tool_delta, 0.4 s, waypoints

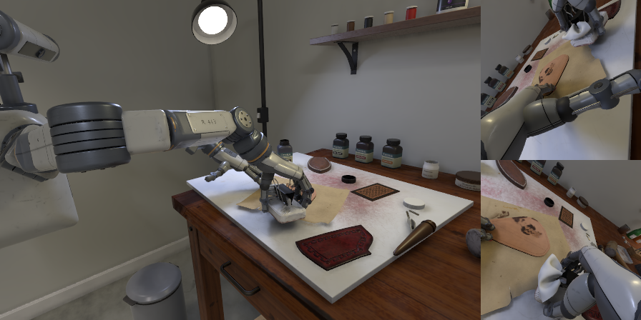R 82 282 552, 1 100 -1, 97 -1 24, 61, tips 16 3 125, 21 79 125, 4 81 125, -13 83 122, -27 78 109. L -22 328 734, 9 100 -1, -97 9 24, 96, tips 122 -1 31, 24 -131 110, 4 -142 112, -15 -130 111, -39 -123 85. Camera 334, -2 30 96, 100 6 0

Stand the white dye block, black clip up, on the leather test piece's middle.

R561541490500500487486t499514499i500494500m500497500r500498500l500500500 L499502504498501499500t500500500i500501500m500508507r500501500l500500500
